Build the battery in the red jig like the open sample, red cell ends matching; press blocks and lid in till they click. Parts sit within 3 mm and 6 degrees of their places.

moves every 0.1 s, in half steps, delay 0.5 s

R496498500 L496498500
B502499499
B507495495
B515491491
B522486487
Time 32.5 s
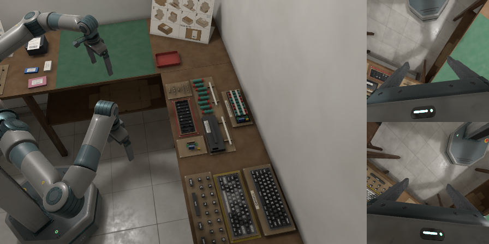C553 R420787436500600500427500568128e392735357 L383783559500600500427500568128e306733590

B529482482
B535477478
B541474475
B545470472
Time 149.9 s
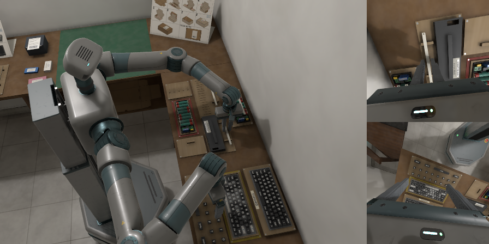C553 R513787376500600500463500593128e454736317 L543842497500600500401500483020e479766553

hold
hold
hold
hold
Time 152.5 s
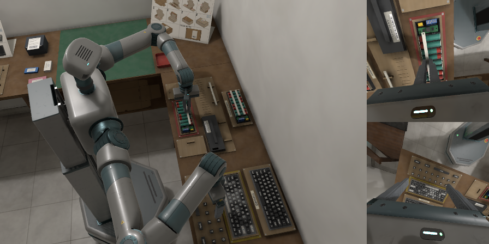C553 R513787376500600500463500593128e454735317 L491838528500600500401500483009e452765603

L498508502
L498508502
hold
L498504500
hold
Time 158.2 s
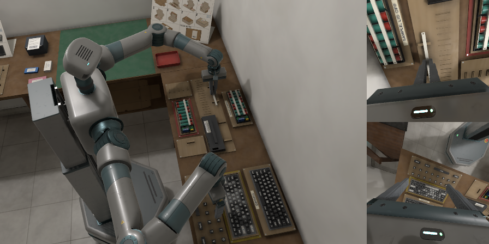C553 R513787376500600500463500593128e454735317 L529842563501600500401500483009e453764602

L391498419
L389500417
L389502417
L391502419
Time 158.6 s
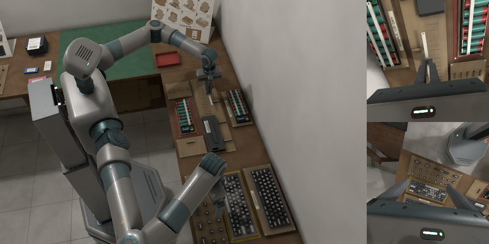C553 R513787376500600500463500593128e454735317 L521835556501600500401501483009e451761605

L397502423
L417514437
L439524455
L464522474
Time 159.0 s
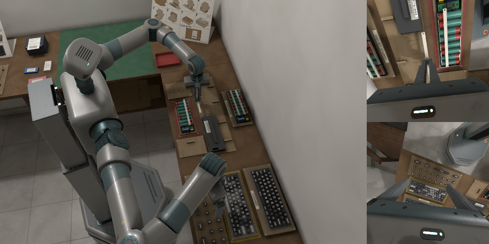C553 R513787376500600500463500593128e454736317 L504835543501600500401501483009e448761607

hold
L492504498
hold
hold
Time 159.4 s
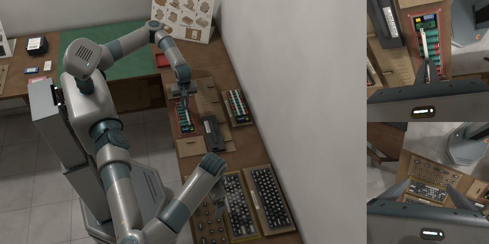C553 R513787376500600500463500593128e454736317 L488836530501600500401501483009e449763606

hold
L498502502500498500500
L498506502
L498508502
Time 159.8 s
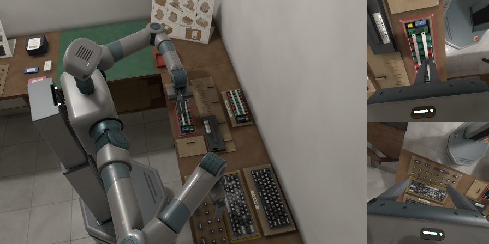C553 R513787376500600500463500593128e454736317 L484839527500600500401500483009e450766605

L498508500
L498506500
L498504500
hold
hold
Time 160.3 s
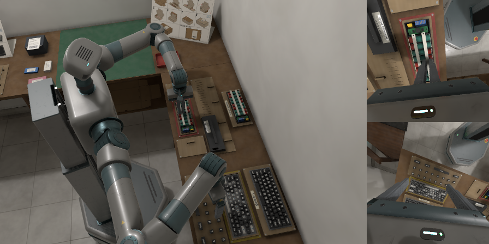C553 R513787376500600500463500593128e454736317 L484839527500600500402500483009e450766605

hold
hold
L498500502500500500510
L498500502500500500508
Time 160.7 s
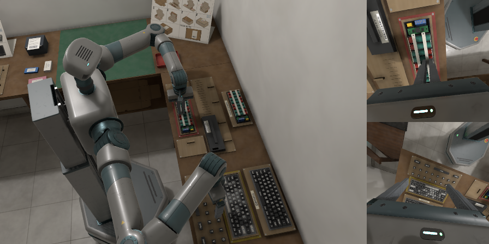C553 R513787376500600500463500593128e454736317 L484840527500600500402500482009e450767605

hold
hold
hold
hold
L500468498e508474496
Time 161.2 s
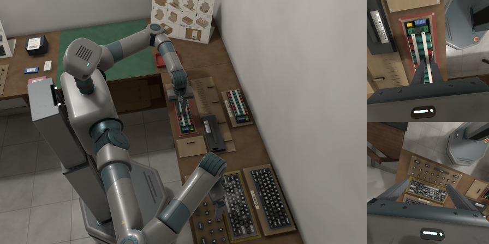C553 R513787376500600500463500593128e454736317 L484841527500600500402500482019e450767605

L510442490500500500503
L540438468
L571456441500500500504
L595478421
L607490411500500500503
L611496409
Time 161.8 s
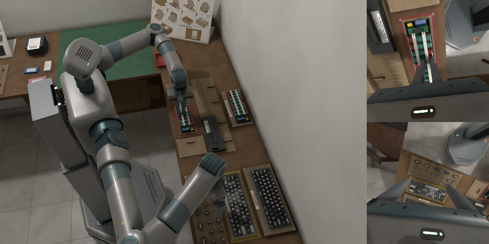C553 R513787376500600500463500593128e454736317 L484839527500600500402500482017e450767605

L613498407
L613498407
L609500409500502496503
L591508425
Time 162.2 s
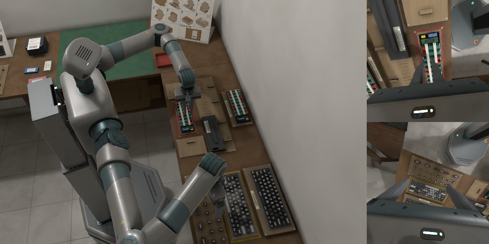C553 R513787376500600500463500593128e454735317 L495832518499600500402499482025e458762597

L569518443
L542520468
L520516484
hold
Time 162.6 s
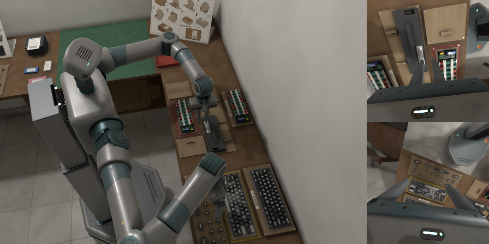C553 R513787376500600500463500593128e454735317 L514832503498600500402499482028e470762579

hold
hold
hold
L498510500
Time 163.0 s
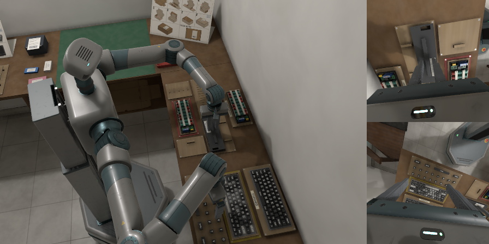C553 R513787376500600500463500593128e454735317 L525835494499600500401499483028e476762564

L498520500
L498524500
L498522500
L498516502
hold
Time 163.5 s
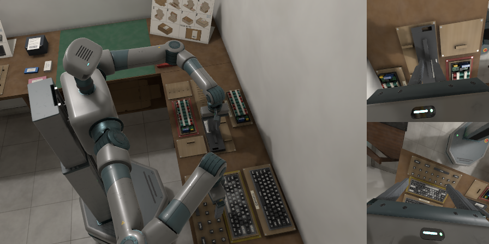C553 R513787376500600500463500593128e454735317 L526835493500600500401500483028e477763563

hold
L498500502
L498500500500500500472
hold
